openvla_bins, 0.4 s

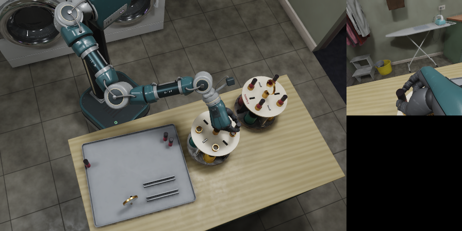R 244 39 1222, 68 34 64, -6 91 -42, 5, tips 16 33 124, 16 61 125, 7 45 63, -10 43 56, -22 42 51. Base. Camera 2175, 7 -41 -91

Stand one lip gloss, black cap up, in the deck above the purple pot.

128 130 132 128 128 128 0 128 128 128 128 128 128 128 128 128 128 128 128 128 128 128 128 128 128
